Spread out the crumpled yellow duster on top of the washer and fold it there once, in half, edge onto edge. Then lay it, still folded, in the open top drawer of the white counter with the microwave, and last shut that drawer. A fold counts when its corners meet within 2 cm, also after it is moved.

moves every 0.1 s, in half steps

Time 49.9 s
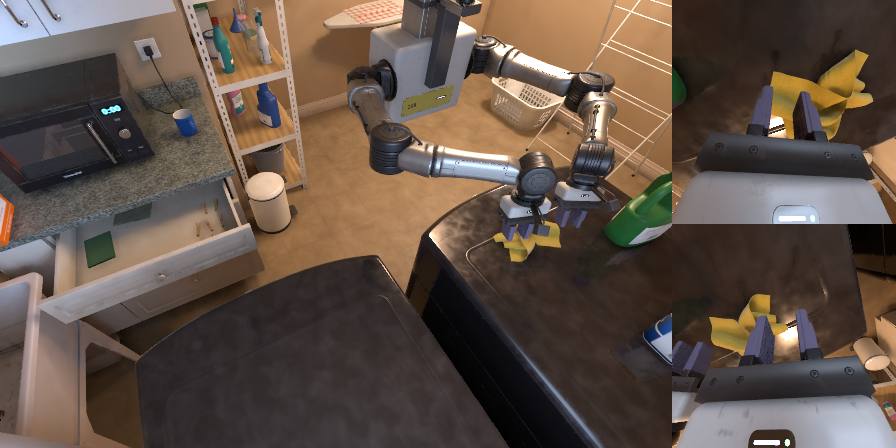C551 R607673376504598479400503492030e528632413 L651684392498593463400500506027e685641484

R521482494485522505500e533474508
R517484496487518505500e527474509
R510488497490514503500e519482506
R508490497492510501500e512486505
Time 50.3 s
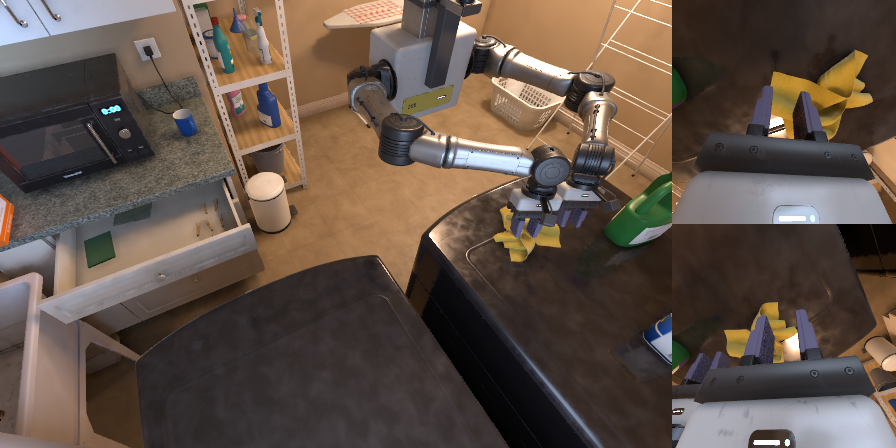C551 R610670375499596470400500505030e533627415 L652684392498593463400500506027e685641484

R504496498
hold
R500498500500500500500
hold
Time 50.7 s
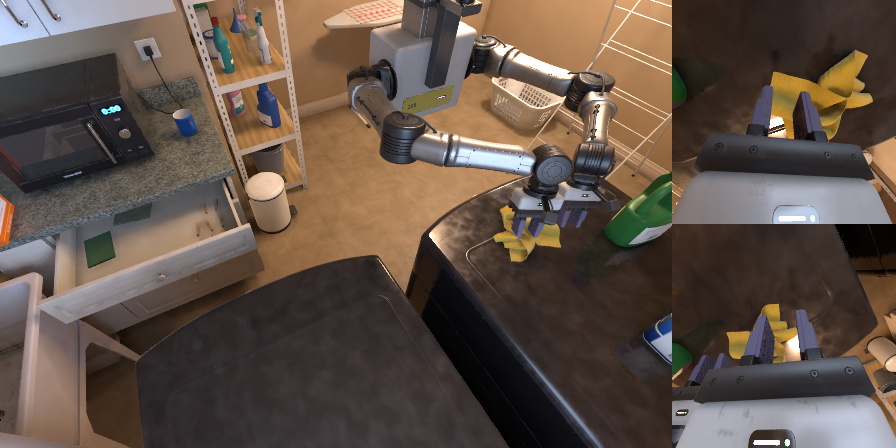C551 R611669374498595469400500506030e534626415 L651684392498593463400500506027e685641484

R500500500
hold
hold
hold
R502500500
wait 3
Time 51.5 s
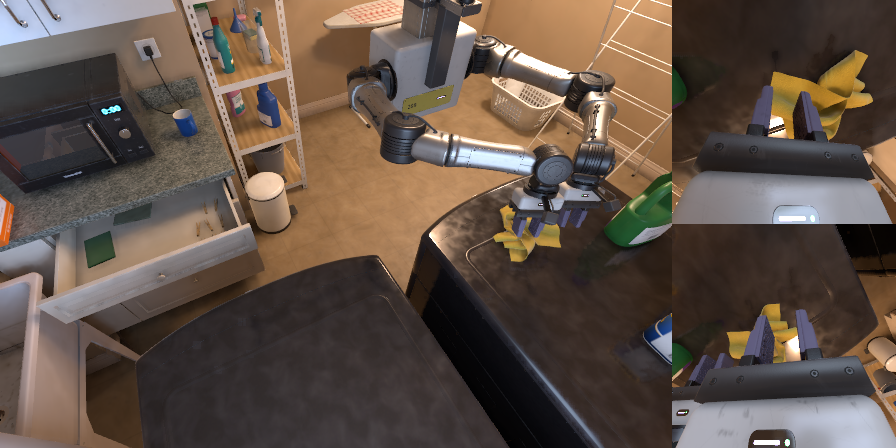C551 R611669374498595469400500506030e535626415 L651684392498593463400500506027e685641484

L499530486498502500500
L501558472498504500497
L499566470498506500500
L501554476
